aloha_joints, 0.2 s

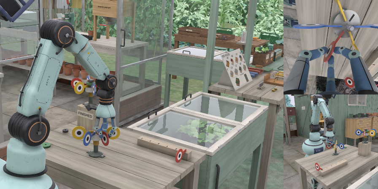R joints 3 8 122 -1 43 12, 364 -26 132, -3 -2 -100, 97 -24 -2, 18, tips 0 -17 147, 14 8 147, -14 9 147. Torso joints 273. Base. Camera -871 -1206 852, 75 59 -29, 63 -78 5
[0.054, 0.143, 2.133, -0.026, 0.755, 0.213, 0.12, 0.000, -0.017, 0.147, 0.014, 0.008, 0.147, -0.014, 0.009, 0.147, 0.273, 0.000, 0.000, 0.000]

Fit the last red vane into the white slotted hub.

[0.054, 0.129, 2.127, -0.025, 0.775, 0.212, 0.14, 0.000, -0.019, 0.147, 0.016, 0.009, 0.147, -0.016, 0.010, 0.147, 0.273, 0.000, 0.000, 0.000]
